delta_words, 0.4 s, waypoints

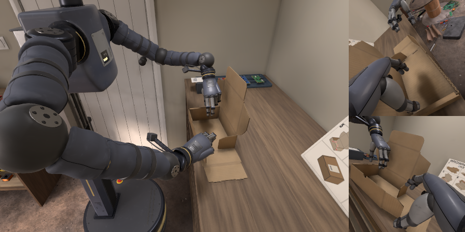R 66 479 511, 21 79 57, 75 -50 42, 83, tips 15 -3 125, 24 96 126, 6 95 125, -10 40 66, -21 39 60. L 133 474 773, 4 100 -1, -6 1 100, 78, tips 15 0 124, 24 -93 125, 6 -93 126, -10 -40 66, -21 -39 59. Base. Camera 1439, -3 55 83, 100 5 0

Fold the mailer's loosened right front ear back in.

R right 0 open 1t500499499i500500500m500500500r500500500l500500500 L right 2 down 59 near 21 tipleft 2 open 1t500500500i500499500m500500500r500500500l500500500 B500500500
